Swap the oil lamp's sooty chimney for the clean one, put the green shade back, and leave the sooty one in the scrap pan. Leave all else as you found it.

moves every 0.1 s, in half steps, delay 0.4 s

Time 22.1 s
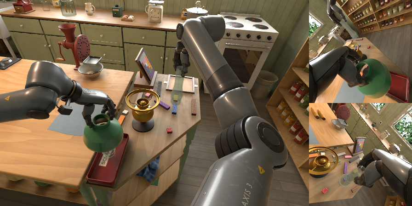C541 R529586405501600500469500595030t517521624i525568625m506568625r486562621e545564296 L459607353500600500423500437051t517491623i526423625m506424625r486432621e354584316

R394492488t504519495 L471428569500482500500
R408510490 L467436581500480500500
R427522491e486508509 L464444586500480500500
R456534494 L465446588502480499500
R482534496 L467446588502480499500
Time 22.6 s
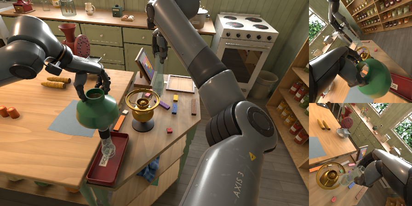C541 R505574402500600500469501595030t517521624i525568625m506568625r486562621e540559300 L456584362500600500427500432051t517491623i526423625m506424625r486432621e357573321

R495526498 L467446588500480500500
R500512500 L466446586501482502500
R500504500t501518496i499488497 L466450580503482501500
R499500498 L472456571502484499500
L480468551502488499500
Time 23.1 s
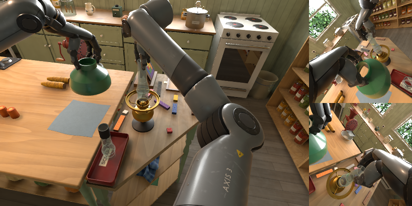C541 R491581400501600499469501595030t518522623i525568625m506568625r486562621e537562302 L446569386501600500441500420051t517491623i526423625m506424625r486432621e361564324

L487478530503492501500
L494488513
hold
hold
hold
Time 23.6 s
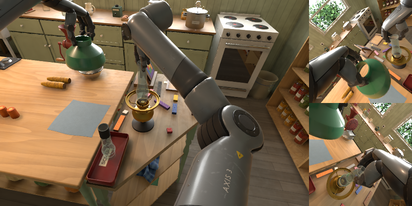C541 R491582400500600499469501595030t518522624i525568625m506568625r486562621e537563301 L439558404500600500452500412051t517491623i526423625m506424625r486432621e370555328

hold
hold
L501498497
hold
hold
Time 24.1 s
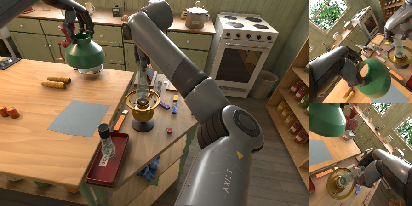C541 R491582400500600499469501595030t518522624i525568625m506568625r486562621e537563301 L439558406500600501453500412051t517491623i526423625m506424625r486432621e371554328

hold
R500504500
R501508502
R501510502
R501508502
R500508500
R501510497
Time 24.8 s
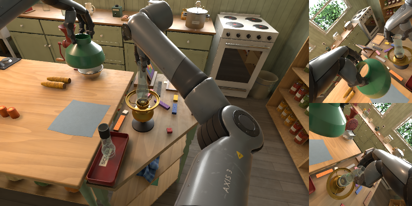C541 R491582400500600499469501595030t518522624i525568625m506568625r486562621e537563301 L439558405500600501453500412051t517491623i526423625m506424625r486432621e371554328

R501510497
R499508498
R499508498
R499510498
R500510500
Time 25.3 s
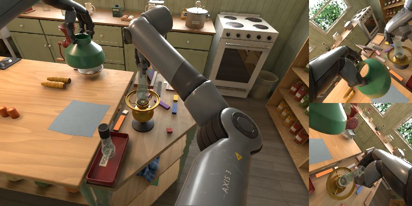C541 R491585401500600499469501595030t518522624i525568625m506568625r486562621e537565301 L439558405500600501453500412051t517491623i526423625m506424625r486432621e371554328

R500508500
R501508497
R501508497
R499510498
R499510498
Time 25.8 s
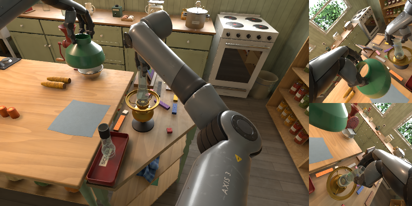C541 R491588401500600499469501595030t518522624i525568625m506568625r486562621e537566301 L439558405500600501453500412051t517491623i526423625m506424625r486432621e371554328

R499498498
hold
hold
hold
hold
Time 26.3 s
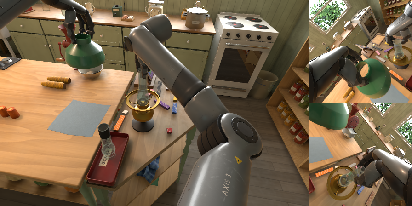C541 R491590401500600500469500595030t517522623i525568625m506568625r486562621e538567301 L439557405500600501453501412051t517491623i526423625m506424625r486432621e371554328

Lt504471496i499518496
Rt501517496i499489497
R500498500t500507499i500495499m500497499
R500496500t500499500i500501500m500501500
Rr500501500
R499494498t501499500i500502500m500502500r500502500
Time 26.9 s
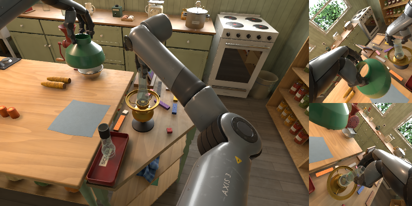C541 R491590401500600499469501595030t517522624i525568625m506568625r486562621e538567301 L439558405500600501453500412051t517491624i526423625m506424625r486432621e371554328

R499488498t500498500i500502500m500502500r500503500
R499478498t500497500i500504500m500504500r500505500
R502460499t500492500i501510500m500510500r499509500 L508498497
R506440498t500488500i501514500m500514500r499515500 L520498497500498500500
R523442498t500485500i502516500m500515500r498520500 L541498496500496500500
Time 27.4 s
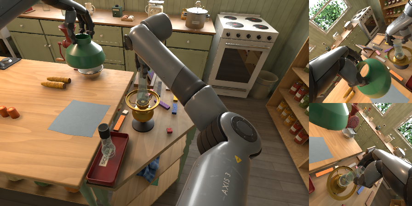C541 R491589401500600499469501595035t517519624i526570625m506570625r486563621e537567301 L439558406500600501453500412051t518491624i526423625m506425625r486432621e371554328

R546460499t500484500i502516500m500517500r498523500 L564496495500494500500
R574480500i501512500 L587498493500494500500
R595492499m500507499r499510499 L599498493500492500500
R604500500m500503499 L599500493500492500500
R604500500r500502500 L588498493500492500500
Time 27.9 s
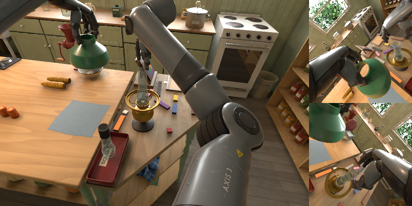C541 R494577401501600500469501595067t517504624i527588625m506587625r484583621e537562302 L444558405500600501455500411051t518492624i526423625m506425625r486432621e374554329

R602498501502500499500 L566498494500494500500t502471496
R601498499e522488484 L543496496
R595500499 L525496498500498500500
R585498500 L512498498
R563500499 L504500499
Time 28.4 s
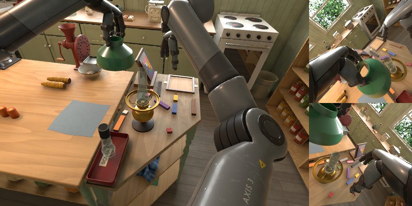C541 R520576401500600500469500595085t517496624i528597625m506598624r483597621e543560297 L469558403500600500461500408051t518492624i526423625m506425625r486432621e393551331

R540498501 L502498499501500497500
R521498499
L497496499500500500500
hold
hold
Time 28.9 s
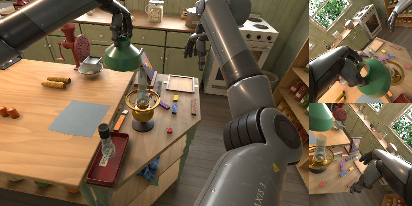C541 R542576401500600500469500595085t517496624i528597625m506598624r483598621e546558295 L474558403499600500463500407051t517492624i526424625m506425625r486432621e399549331

L514500497
L528500496
L553508494
L571520492
L571542492
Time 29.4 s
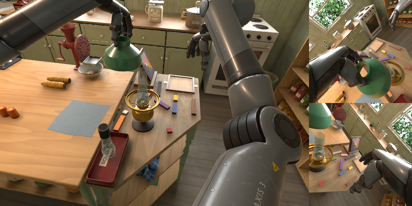C541 R544576401500600500469500595085t517496624i528597625m506598624r483598621e546557295 L474558403500600500463500407051t517492624i526424625m506425625r486432621e399549331

L556560495500500500500
L532578500
L513584500e489542504
L502586499
L499584498
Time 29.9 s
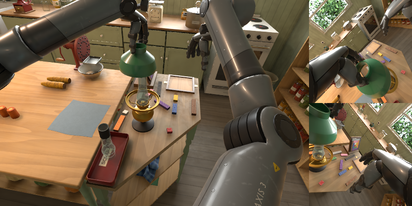C541 R544576401500600500469500595085t517496624i528597625m506598624r483598621e546557295 L490564402500600500463500407051t517492624i526424625m506425625r486432621e411549329

L499582498
L499578498
L500562500
L500542500
L499524498
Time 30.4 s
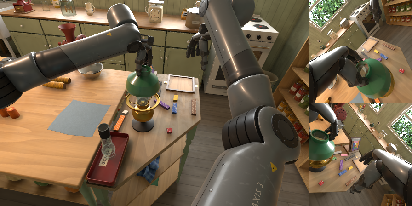C541 R544576401500600500469500595085t517496624i528597625m506598624r483598621e546557295 L493588402500600500462500407051t517492624i526424625m506425625r486432621e410560330

L499512496
L499502498
hold
hold
hold
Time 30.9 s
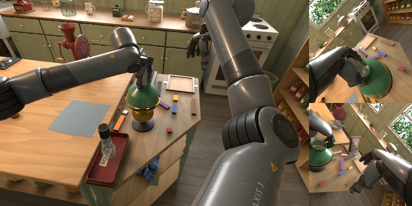C541 R544576401500600500469500595085t517496624i528597625m506598624r483598621e546557295 L493601402500600500462500407051t517492624i526424625m506425625r486432621e408568329

hold
L497500499501498497500
L496504499502498495500
L494508500502500493500
L494508500
L496508499501500497500
L499508498
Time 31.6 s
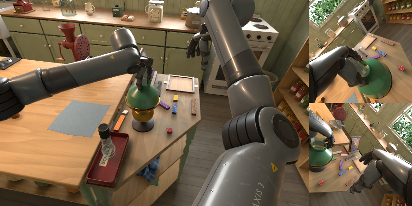C541 R544576401500600500469500595085t517496624i528597625m506598624r483598621e546557295 L493602402501600500462500407051t517492624i526424625m506425625r486432621e408569329

L500508500
L500508500
L500498500
hold
hold
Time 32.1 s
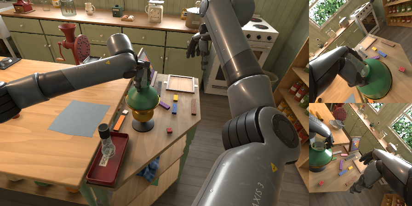C541 R544576401500600500469500595085t517496624i528597625m506598624r483598621e546557295 L492604402504600502462503407051t517492624i526424625m506425625r486432621e405572330

L499498498
hold
hold
hold
L500500500t501482499i499510498m500506499
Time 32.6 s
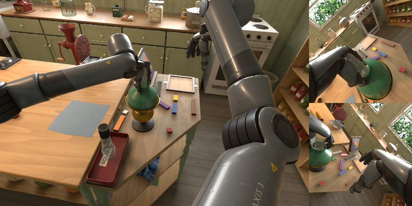C541 R544576401500600500469500595085t517496624i528597625m506598624r483598621e546558295 L492604402504600502463503407051t517492624i526424625m506425625r486432621e405572330

Lt500497500i500502500m500501500
Lt500501500i500499500m500499500r500499500
Lt500501500i500498500m500498500r500498500
Lt500501500i500498500m500498500r500497500
Lt500502500i500498500m500498500r500497500
Lt500505500i501492500m500490500r499490500
Lt500509500i501487500m500485500r499484501
Lt500512500i502484500m500482500r498476500
Lt500513498i501486500m500483499r498479500
